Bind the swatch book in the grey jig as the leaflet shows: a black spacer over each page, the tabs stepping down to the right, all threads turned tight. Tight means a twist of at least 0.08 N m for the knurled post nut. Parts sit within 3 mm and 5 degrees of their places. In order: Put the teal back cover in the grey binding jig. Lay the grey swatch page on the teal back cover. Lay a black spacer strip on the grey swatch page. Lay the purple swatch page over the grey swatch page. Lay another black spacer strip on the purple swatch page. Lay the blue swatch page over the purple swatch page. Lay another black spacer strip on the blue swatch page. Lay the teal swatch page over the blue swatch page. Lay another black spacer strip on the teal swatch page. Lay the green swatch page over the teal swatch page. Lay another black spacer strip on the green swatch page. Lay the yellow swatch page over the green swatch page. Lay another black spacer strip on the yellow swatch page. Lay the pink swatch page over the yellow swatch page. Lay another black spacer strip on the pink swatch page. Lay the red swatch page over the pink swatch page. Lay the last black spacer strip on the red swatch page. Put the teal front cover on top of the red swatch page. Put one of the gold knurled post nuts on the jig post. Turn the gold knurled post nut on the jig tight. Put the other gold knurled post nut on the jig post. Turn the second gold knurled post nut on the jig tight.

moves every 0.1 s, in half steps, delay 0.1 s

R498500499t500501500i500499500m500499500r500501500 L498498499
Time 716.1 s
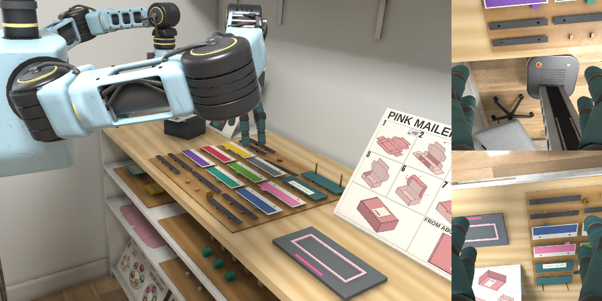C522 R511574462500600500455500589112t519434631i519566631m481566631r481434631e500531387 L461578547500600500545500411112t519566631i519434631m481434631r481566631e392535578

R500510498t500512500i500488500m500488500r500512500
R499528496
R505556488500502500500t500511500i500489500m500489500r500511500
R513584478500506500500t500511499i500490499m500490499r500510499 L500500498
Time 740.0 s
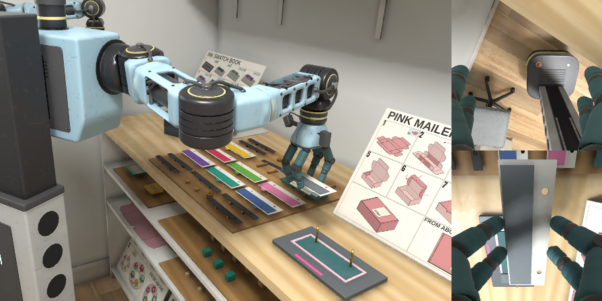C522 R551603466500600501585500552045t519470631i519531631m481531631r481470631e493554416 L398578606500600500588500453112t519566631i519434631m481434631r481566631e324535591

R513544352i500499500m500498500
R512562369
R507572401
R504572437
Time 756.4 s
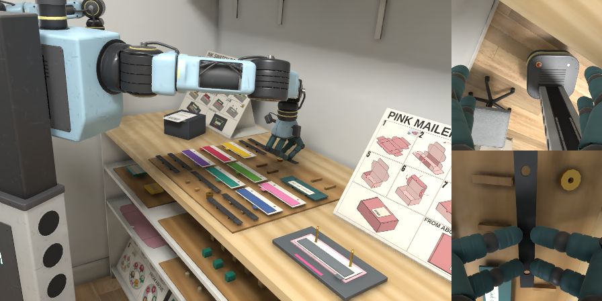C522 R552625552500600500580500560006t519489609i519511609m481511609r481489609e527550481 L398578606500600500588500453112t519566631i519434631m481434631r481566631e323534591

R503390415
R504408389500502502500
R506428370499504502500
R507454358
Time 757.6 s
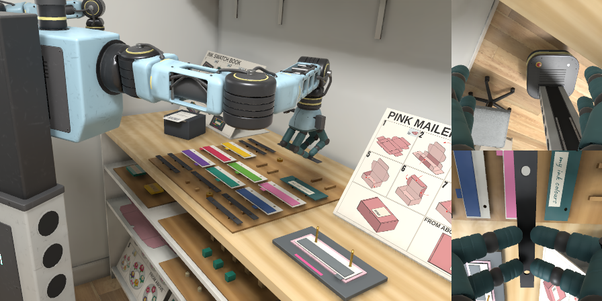C522 R555603496500600501583499556006t519489609i519511609m481511609r481489609e511550432 L398578606500600500588500453112t519566631i519434631m481434631r481566631e324534591

R503500344498504500500
R505504344498504500500
R505510344498504500500
R504524348498504500500
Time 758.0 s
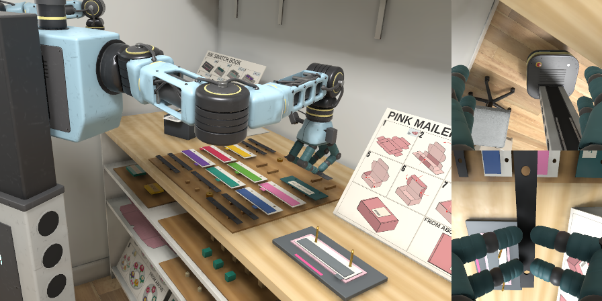C522 R556603472500600501584500554006t519489609i519511609m481511609r481489609e499553420 L398578606500600500588500453112t519566631i519434631m481434631r481566631e324534591

R504540354e437510465
R502562371498504499500
R501580392
R499582426
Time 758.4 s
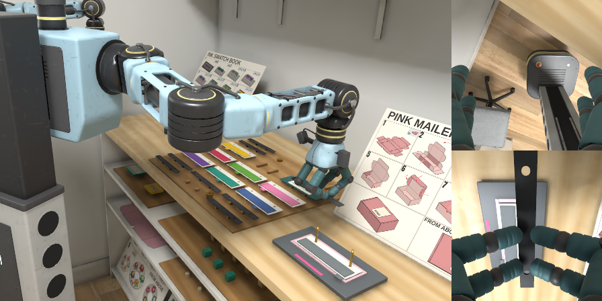C522 R557609450499600501585500553006t519489609i519511609m481511609r481489609e489554414 L398578606500600500588500453112t519566631i519434631m481434631r481566631e324534591

R499574455
R498556478500500500500
R498538490
R497522497
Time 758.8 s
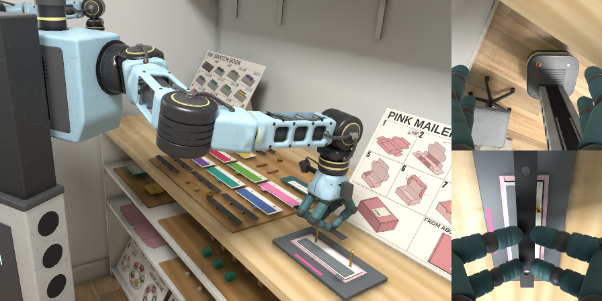C522 R557621440500600500586500552006t519489609i519511609m481511609r481489609e486556413 L398578606500600500588500453112t519566631i519434631m481434631r481566631e324534591

R498510499
hold
hold
hold
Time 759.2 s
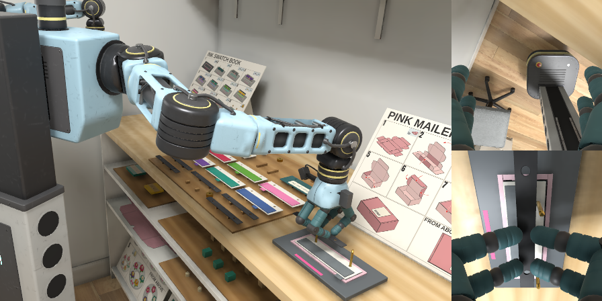C522 R557624440499600500585500552006t519489609i519511609m481511609r481489609e487556413 L398578606500600500588500453112t519566631i519434631m481434631r481566631e324534591

R503498495
R508498492
R515498488
R519498485
R520500482e512506507
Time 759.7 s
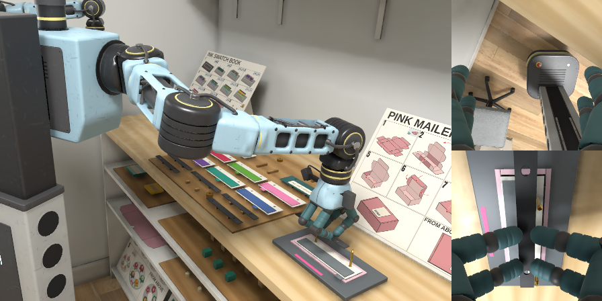C522 R559624439499600500586500552006t519489609i519511609m481511609r481489609e487556414 L398578606500600500588500453112t519566631i519434631m481434631r481566631e324534591

R520500482e515508509
R518500483
R517498485
R515498486
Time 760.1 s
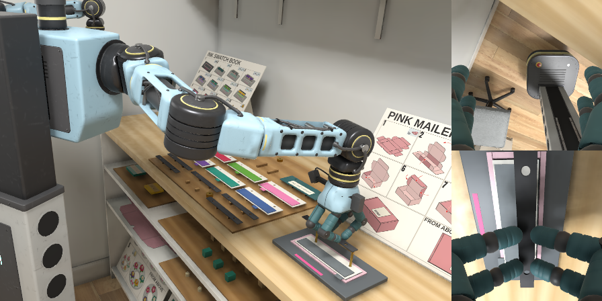C522 R562624436499600500585500552006t519489609i519511609m481511609r481489609e489557415 L398578606500600500588500453112t519566631i519434631m481434631r481566631e324534591

R513498488
R510500491
R507500494
hold
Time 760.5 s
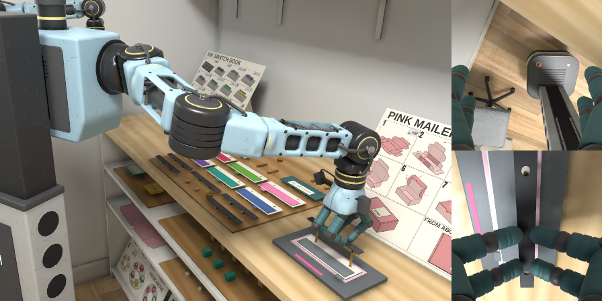C522 R564624435499600500586500552006t519489609i519511609m481511609r481489609e491557416 L398578606500600500588500453112t519566631i519434631m481434631r481566631e324534591

R500502498
R498502499
R498504499
R498506499
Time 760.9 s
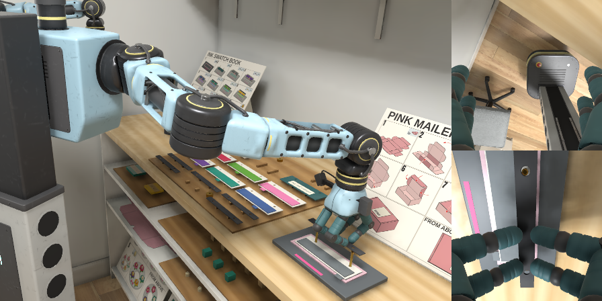C522 R565624434499600500585500552006t519489609i519511609m481511609r481489609e492557416 L398578606500600500588500453112t519566631i519434631m481434631r481566631e324534591

R498508499
hold
hold
hold
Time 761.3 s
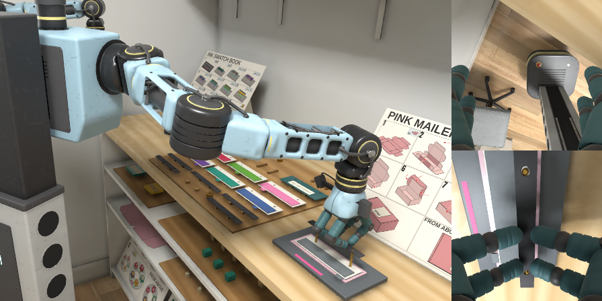C522 R565626434499600500585500552006t519489609i519511609m481511609r481489609e492557416 L398578606500600500588500453112t519566631i519434631m481434631r481566631e324534591

hold
R498508499
R498518499
R498528499
R498534499
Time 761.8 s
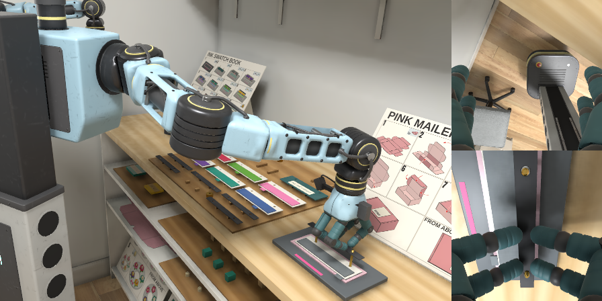C522 R565627434499600500585500552006t519489609i519511609m481511609r481489609e492558416 L398578606500600500588500453112t519566631i519434631m481434631r481566631e324534591

R498532499
R498528500
R498518500
R498510500
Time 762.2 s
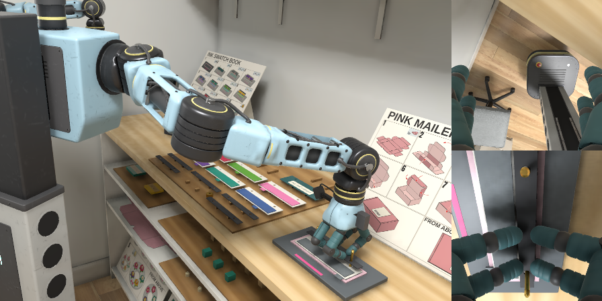C522 R565632434499600500585500552006t519489609i519511609m481511609r481489609e493559417 L398578606500600500588500453112t519566631i519434631m481434631r481566631e324534591

hold
hold
hold
R498496499t500502500i500497498m500497498r500503498
Rt500501500i500499499m500499499r500501499
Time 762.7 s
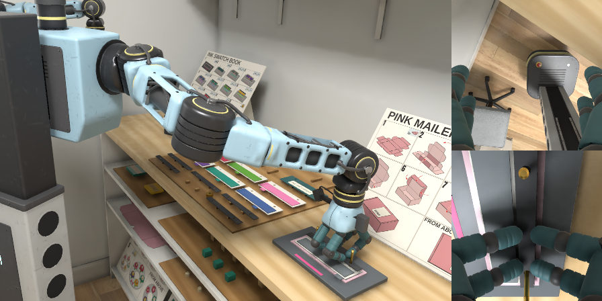C522 R565633434499600500585500552006t519489609i519511609m481511609r481489609e493559417 L398578606500600500588500453112t519566631i519434631m481434631r481566631e324534591

R498494499t500499500i500501500m500501500r500499500
R498492499t500496499i500504500m500504500r500497500
R498490499t500494500i500506500m500506500r500494500
R498488499t500494500i500506500m500506500r500494500
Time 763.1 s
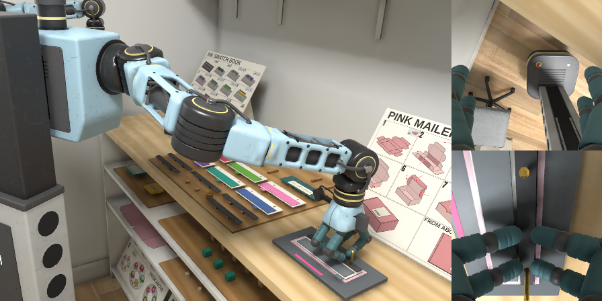C522 R565633434499600500585500552008t519488609i519512609m481512609r481488609e493559417 L398578606500600500588500453112t519566631i519434631m481434631r481566631e324534591

R498480499
R498470500
R498460500
R498456499
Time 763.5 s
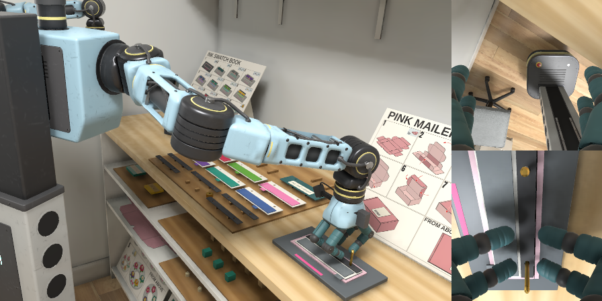C522 R565630434500600500586500552019t519482609i519518609m481517609r481482609e492558417 L398578606500600500588500453112t519566631i519434631m481434631r481566631e324534591

R498452499e493496496
R498452499
R498452500
R498452500
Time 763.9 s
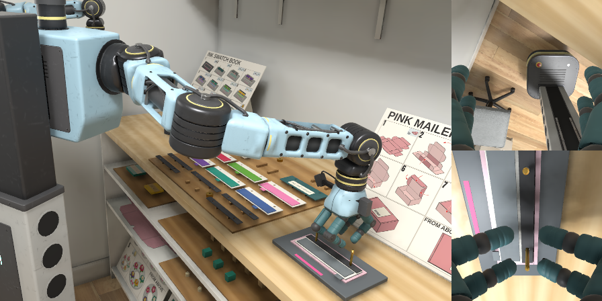C522 R565624434500600500586500552020t519482609i519518609m481518609r481482609e491557416 L398578606500600500588500453112t519566631i519434631m481434631r481566631e324534591

R498454500
R498458499
R496470499
R498482499
